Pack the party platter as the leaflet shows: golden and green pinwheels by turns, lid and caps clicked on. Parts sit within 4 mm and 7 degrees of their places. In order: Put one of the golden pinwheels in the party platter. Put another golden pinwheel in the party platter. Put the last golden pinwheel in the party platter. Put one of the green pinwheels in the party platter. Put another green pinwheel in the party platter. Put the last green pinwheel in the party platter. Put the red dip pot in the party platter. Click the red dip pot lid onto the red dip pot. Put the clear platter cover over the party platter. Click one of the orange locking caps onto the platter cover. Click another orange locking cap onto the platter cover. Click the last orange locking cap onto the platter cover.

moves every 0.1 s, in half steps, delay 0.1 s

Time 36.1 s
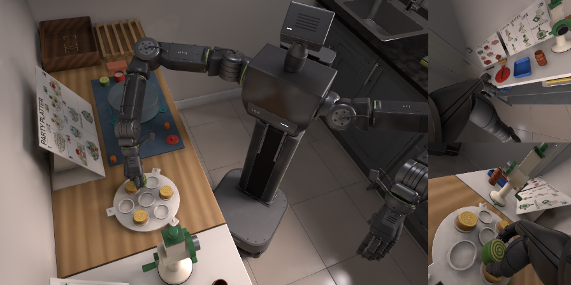C550 R453744400500600500524500403041t512512604i520566605m506566605r491535547l482535543e454671490 L616685331500600500552500585081t513510603i518411604m503410605r489410602l476412586e685641400

R583504410500486500500
R577514424498488501500
R566524442497490499500e509508426
R547532462498492501500
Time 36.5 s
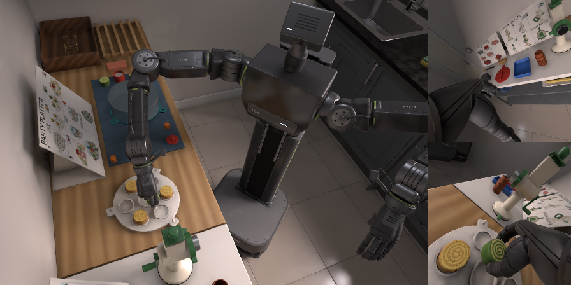C550 R467745384500600501532501405041t512512604i520566605m506566605r491536547l482535542e455671473 L616685331500600500552500585081t513510603i518411604m503410605r489410602l476412586e685641400

R529532479
R514522491
R506510498
hold
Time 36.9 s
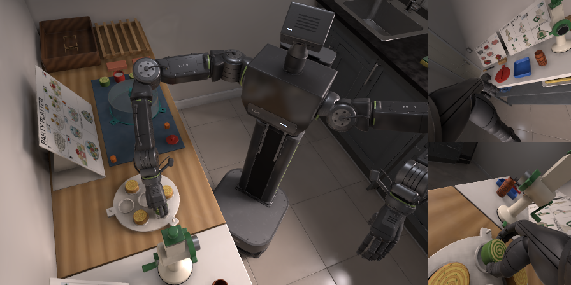C550 R474750378500600500536500407041t512512604i520566605m506566605r491536547l482535542e456672465 L616685331500600500552500585081t513510603i518411604m503410605r489410602l476412586e685641401

hold
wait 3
R499500503
hold
hold
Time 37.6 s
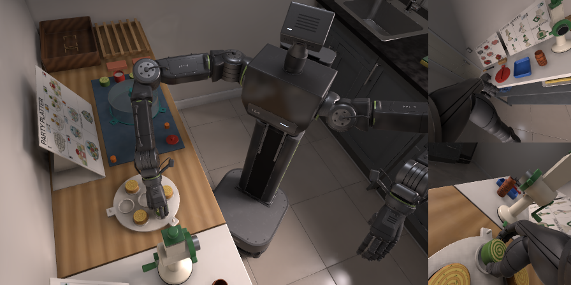C550 R474751378500600500536500407041t512512604i520566605m506566605r491536547l482535542e456673465 L616685331500600500552500585081t513510603i518411604m503410605r489410602l476412586e685641401

hold
R499502504
R499508504
R499512504
R499514504t500510499i500495500m500494499
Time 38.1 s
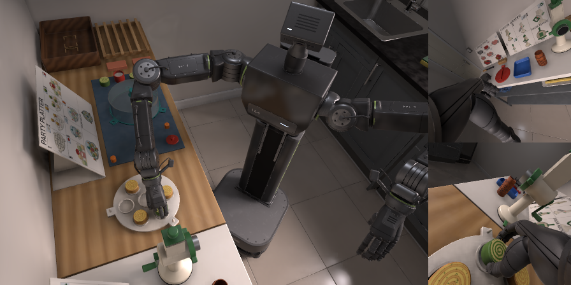C550 R474751378500600500535500406041t512512604i520566605m506566605r491536547l482535542e456673465 L616685331500600500552500585081t513510603i518411604m503410605r489410602l476412586e685641400

R499514503t500504500i500498500m500498500
R501512502t500499500i500501500m500501500
Rt500499500m500501500
Rt500499500i500502500m500502500
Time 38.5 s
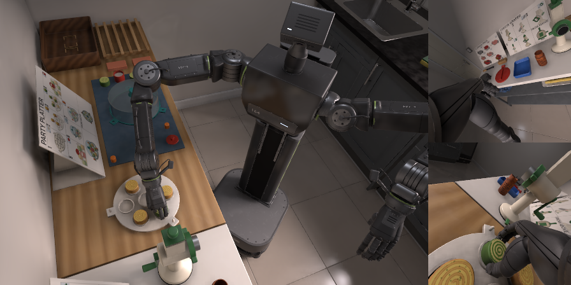C550 R474754378500600500536500407044t512511605i520566605m506567606r491536547l482535542e456675464 L616685331500600500552500585081t513510603i518411604m503410605r489410602l476412586e685641400

Rt500498500i500503500m500502500
Rt500496500i500504500m500504500
hold
R499496503t500499500r500498502l500499501
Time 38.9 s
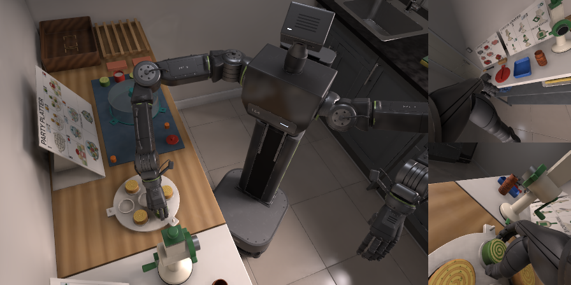C550 R474754378500600500536500407049t512508605i520570605m506569606r491536547l482535542e457675464 L616685331500600500552500585081t513510603i518411604m503410605r489410602l476412586e685641400

R499480503r500499505l500498504
R496460508t501501500l500499503
R484446524500508500500r500500503l501499505
R467442544500516500500t501497500i500503500m500503500r500500502e490464555
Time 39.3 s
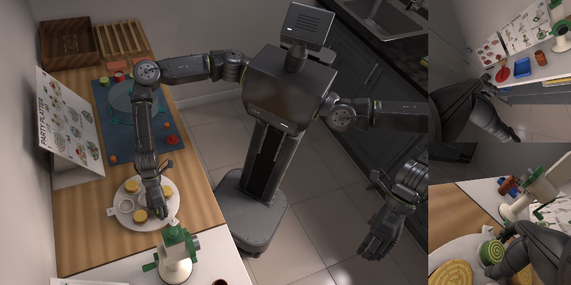C550 R473752379500600500535500406052t512507605i520571605m506571606r491534551l481533546e456674465 L616685331500600500552500585081t513510603i518411604m503410605r489410602l476412586e685641400

R446454569499528498500t500496500i500505500m500504500l501499503e489468579
R432470590499534498500i500504500r500500502e491484599
R421482604499540498500l500500501e496504614
R418486609502542499500r500500502
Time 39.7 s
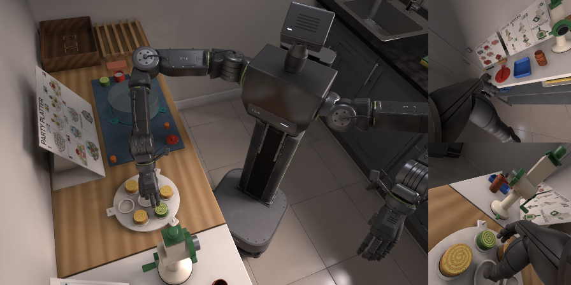C550 R465744388500600499522500403059t513504605i520575605m506575606r491534553l482532549e454668478 L616685331500600500552500585081t513510603i518411604m503410605r489410602l476412586e685641401

R419486611502542499500
R421486610502542499500
R423486610500542500500
R425486611500542500500
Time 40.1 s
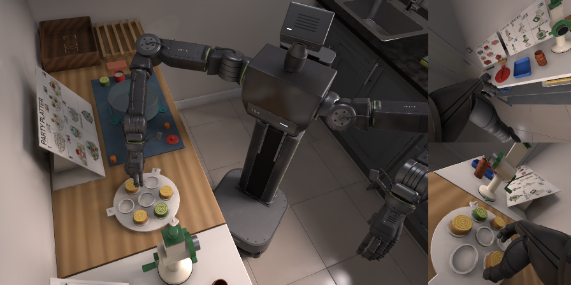C550 R451741407500600500497500400060t512503605i520576605m506575606r491534555l482533550e455670499 L616685331500600500552500585081t513510603i518411604m503410605r489410602l476412586e685641400

R427486615502542499500
R427486617502542499500
R429486616503542501500
R432486617501542502500
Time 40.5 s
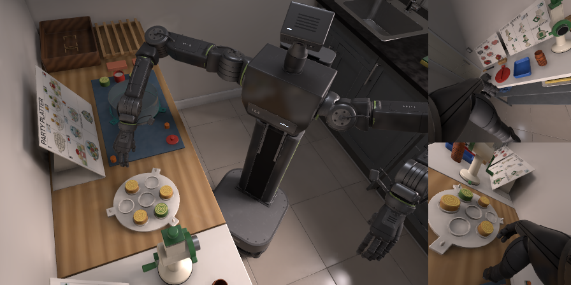C550 R438739426501600499473500404060t512503605i520576605m506575606r491534555l482533550e461673518 L616685331500600500552500585081t513510603i518411604m503410605r489410602l476412586e685641400

R434486619501542502500e552526574
R435488621502542499500e552528568
R437488622502542499500
R440488623502542499500
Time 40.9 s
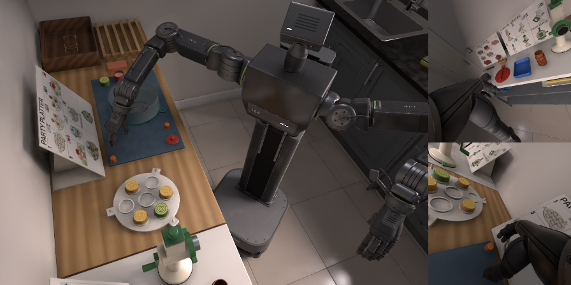C550 R426736446500600499449499414060t512503605i520576605m506575606r491534555l482533550e470677531 L616685331500600500552500585081t513510603i518411604m503410605r489410602l476412586e685641400

R443486622501542502500
R444486624501542502500e546514542
R447488625500542500500e542516535
R447492625502542499500e539512530
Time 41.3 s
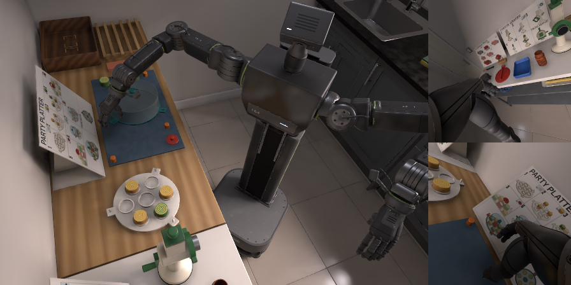C550 R415734467500600499429499429060t512503605i520576605m506575606r491534555l482533550e479680540 L616685331500600500552500585081t513510603i518411604m503410605r489410602l476412586e685641400

R449496627502542499500e532512524
R451500626503542501500
R452500628501542502500
R452498628501542502500
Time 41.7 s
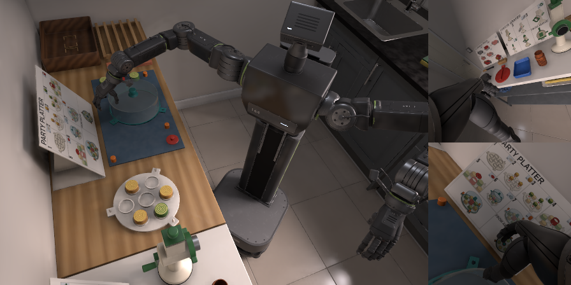C550 R406734488501600499414500449060t512503605i520576605m506575606r491534555l482533550e485683545 L616685331500600500552500585081t513510603i518411604m503410605r489410602l476412586e685641400

R453498627502542499500
R456498629502542499500e508504504
R456500629503542501500
R458502628501542502500
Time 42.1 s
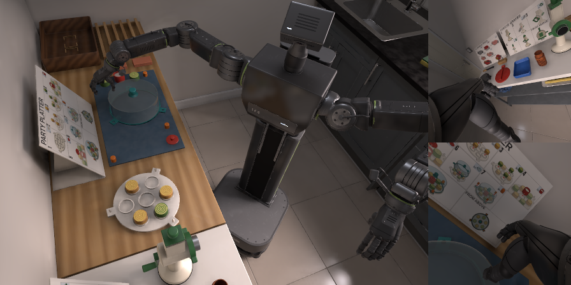C550 R397734510501600499404501472060t512503605i520576605m506575606r491534555l482533550e487683547 L616685331500600500552500585081t513510603i518411604m503410605r489410602l476412586e685641400

R459514626501542502500
R462526621503540501500
R465538611503536501500
R469544597503532501500
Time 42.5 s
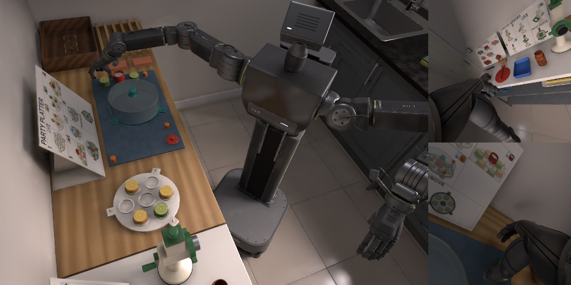C550 R390736532501600499400501496060t512503605i520576605m506575606r491534555l482533550e486683546 L616685331500600500552500585081t513510603i518411604m503410605r489410602l476412586e685641400

R476542579503526501500
R481534560503520501500
R488520537503512501500
hold
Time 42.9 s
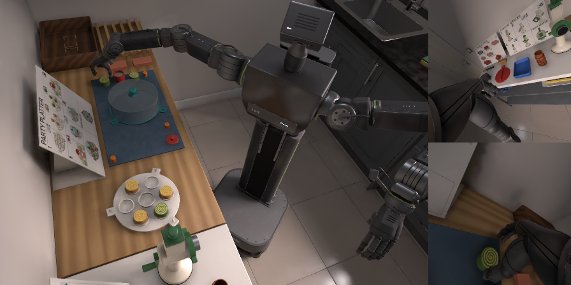C550 R385743547501600499401501513060t512503605i520576605m506575606r491534555l482533550e481685542 L616685331500600500552500585081t513510603i518411604m503410605r489410602l476412586e685641400

hold
hold
hold
hold
hold
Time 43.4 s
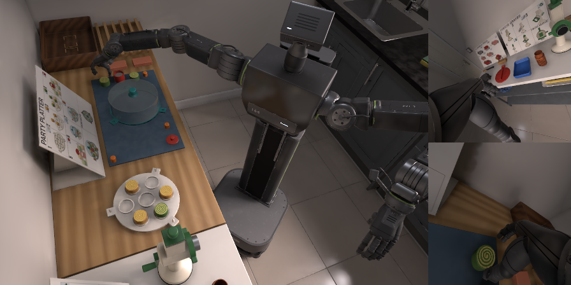C550 R384745549500600500401500515060t512503605i520576605m506575606r491534555l482533550e480685540 L616685331500600500552500585081t513510603i518411604m503410605r489410602l476412586e685641400

R501498497
hold
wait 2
R504514499
R504532499
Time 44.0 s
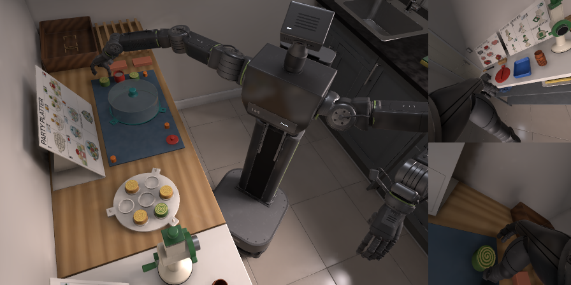C550 R384745548500600500401500515060t512503605i520576605m506575606r491534555l482533550e480685540 L616685331500600500552500585081t513510603i518411604m503410605r489410602l476412586e685641400

R504546499
R504548499t500502500i500497500m500497500
R503540497t500508500i500491500m500492500
R502530499t500511500i500488500m500488500
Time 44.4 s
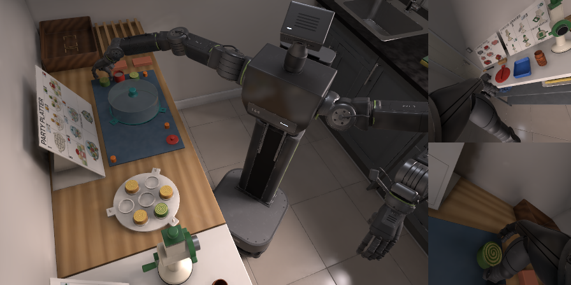C550 R385751548500600500401500515059t512503605i520575605m506575606r491534555l482533550e479687539 L616685331500600500552500585081t513510603i518411604m503410605r489410602l476412586e685641400

R502516499t500511500i500489500m500489500
Rt500505500i500495500m500497499
Rt501503500i499499500m500498499
Rt501509499i499497499m500496498r500500498l500500498
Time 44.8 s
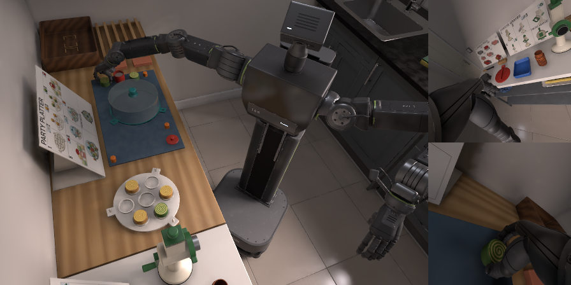C550 R385755548500600500401500515043t512510605i521565606m506566606r491534555l482533550e478689538 L616685331500600500552500585081t513510603i518411604m503410605r489410602l476412586e685641400

Rt501514498i499494499m499493498l501500498
Rt501513498r500500498
Rt501514498i499493499m500492499r500500498l501501498
R503498501r500500498
R502482499r500500498l500500498
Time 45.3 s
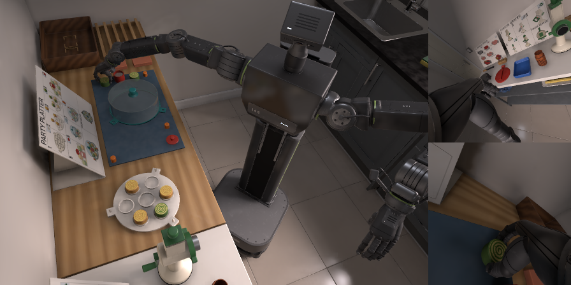C550 R385755548500600500401500515041t512512604i520565605m505566605r491534552l483533547e478689538 L616685331500600500552500585081t513510603i518411604m503410605r489410602l476412586e685641400

R504460492
R509438476500496500500r500500498l500500498e523480526
R516422457500490500500
R524414434500486500500
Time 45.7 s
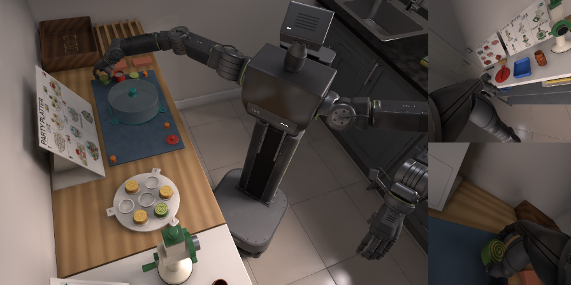C550 R385749546500600500401500514041t513512604i520565605m505565606r492534550l482533545e480686540 L616685331500600500552500585081t513510603i518411604m503410605r489410602l476412586e685641400

R530412415500482500500r500501498l500501498
R536422399500478500500
R539436388498476501500
R540460379498474501500
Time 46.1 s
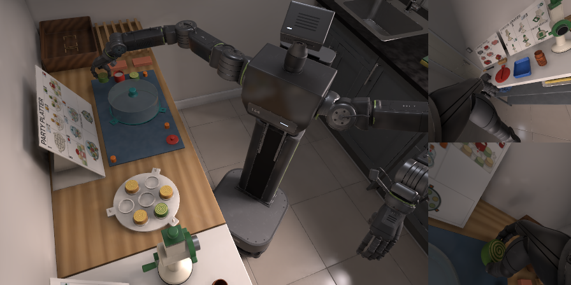C550 R391734531500600500400500503041t513512604i520565605m505565606r492535548l482534543e486682546 L616685331500600500552500585081t513510603i518411604m503410605r489410602l476412586e685641400

R543480374498472501500r500501499l500501500e506500505
R543492369499472498500e497500499
R545498367499472498500e489502493
R545498367499472498500e479498486
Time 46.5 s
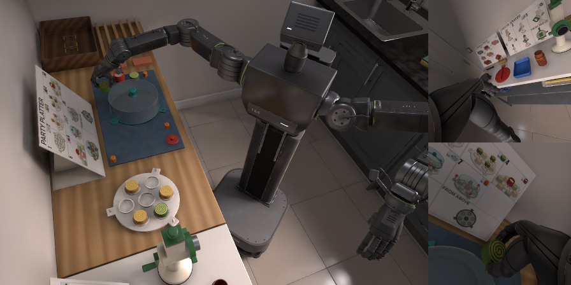C550 R398731510499600501401499488041t513512604i520565605m505565606r492536547l482535543e488681548 L616685331500600500552500585081t513510603i518411604m503410605r489410602l476412586e685641400

R545498367497472499500e476500482
R545500369497472499500
R545502369497472499500
R545506369497472499500
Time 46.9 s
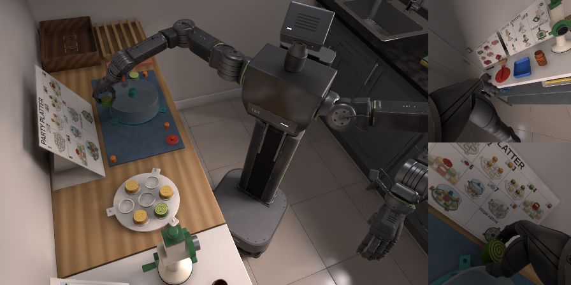C550 R405731487500600500404500472041t513512604i520565605m505565606r492536547l482535543e484680545 L616685331500600500552500585081t513510603i518411604m503410605r489410602l476412586e685641400

R545510369499472498500
R544514371500472500500
R544516371500472500500
R544516371498472501500
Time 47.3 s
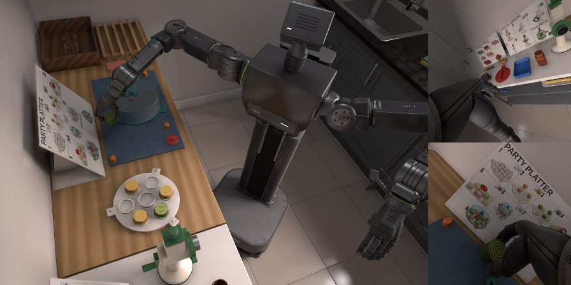C550 R413733464500600501410500456041t513512604i520565605m505565606r492536547l482535543e476678538 L616685331500600500552500585081t513510603i518411604m503410605r489410602l476412586e685641400

R544516371497472499500
R545516373497472499500t499514498
R545516373497472499500
R545516373498472501500
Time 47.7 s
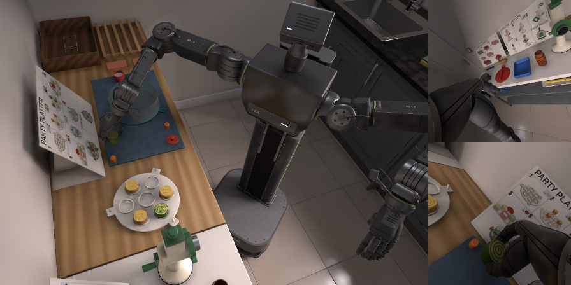C550 R421736442500600500419500442041t512512604i520565605m505566606r492536547l482535543e466675526 L616685331500600500552500585081t513510603i518411604m503410605r489410602l476412586e685641400

R545516373500472500500
R545514373500474500500e457482394 Le500500500
R545514373500474500500e463482388
R543514374498474501500e470482384
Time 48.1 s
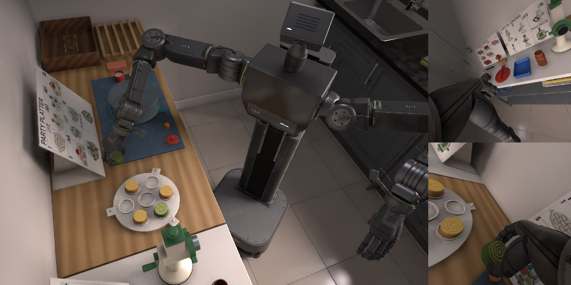C550 R429739420501600501429501429041t511512604i520565605m505566606r492536547l482535543e458672509 L616685331500600500552500585081t513510603i518411604m503410605r489410602l476412586e685641400

R543514374498472501500t502513498m500492498
R543516376498472501500
R542518378498474501500
R537524395498478501500
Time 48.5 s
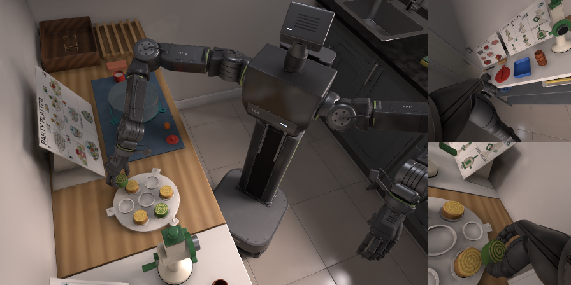C550 R436742397500600501442501419041t512511604i520565605m505565605r492536547l482535543e454670489 L616685331500600500552500585081t513510603i518411604m503410605r489410602l476412586e685641400

R530532415498482501500
R520536444498488501500
R513536467498492501500
R504524486
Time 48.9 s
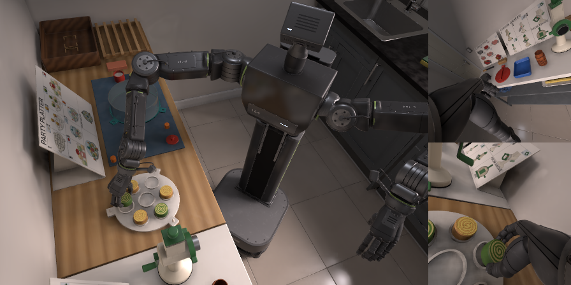C550 R441748383500600501451501413041t512511604i520565605m505565605r492536547l482535543e455672473 L616685331500600500552500585081t513510603i518411604m503410605r489410602l476412586e685641401

R501512497
hold
hold
R501498502
hold
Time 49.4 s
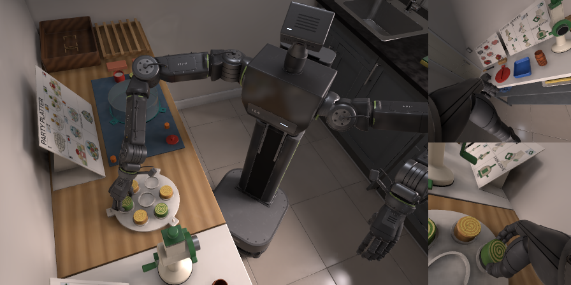C550 R442751382500600500451500413041t512511604i520565605m505565605r492536547l482535543e455674471 L616685331500600500552500585081t513510603i518411604m503410605r489410602l476412586e685641401

hold
hold
R499498504
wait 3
R501504502
R499508503
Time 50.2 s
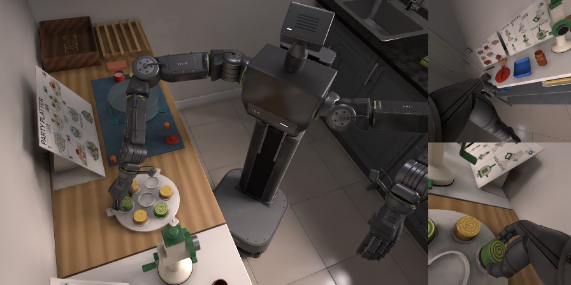C550 R442751382500600500451500413041t512511604i520565605m505565605r492536547l482535543e455674471 L616685331500600500552500585081t513510603i518411604m503410605r489410602l476412586e685641400

R499512503
R499514503t500510499i500495500m500494499
R499514503t500504500i500498500m500498500
R501512502t500499500i500501500m500501500
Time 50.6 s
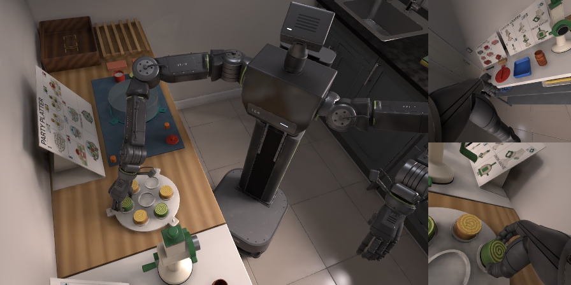C550 R441753382500600500451500413041t512511604i520565605m505565605r492536547l482535543e455675470 L616685331500600500552500585081t513510603i518411604m503410605r489410602l476412586e685641400

Rt500499500i500501500m500501500
Rt500499500i500502500m500502500
Rt500498500i500503500m500502500
Rt500496500i500504500m500504500
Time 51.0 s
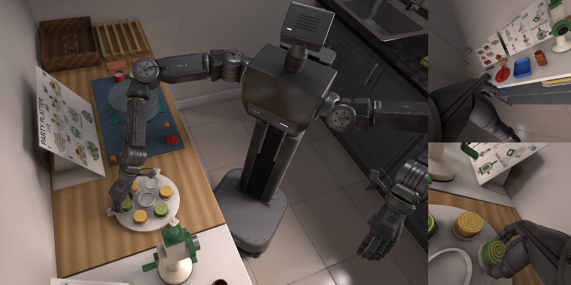C550 R441754382500600500452500413047t512509605i520568605m505568606r492536547l482535543e455676470 L616685331500600500552500585081t513510603i518411604m503410605r489410602l476412586e685641400

hold
R501496502t500499500i500502500m500503500r500499503l500500502
R499478504l500498504e499484503
R499458509r500497504l501497504
R494444529500502500500i500501500r500499505l501499504
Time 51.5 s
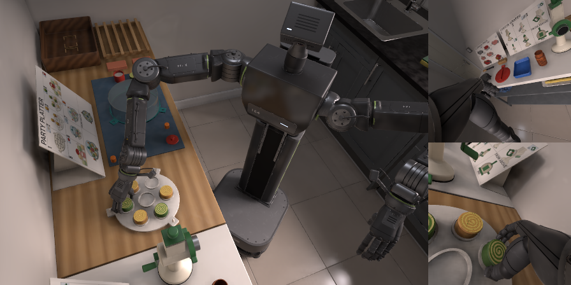C550 R441753382500600500451500413053t512506605i520571605m505572606r492535550l481535545e455675470 L616685331500600500552500585081t513510603i518411604m503410605r489410602l476412586e685641400

R487440554t500498500i500504500m500503500l500500502
R478452586500504500500t500497500i500505500m500504500r500501503l500500502
R472464611500506500500
R468474627500508500500r500500501
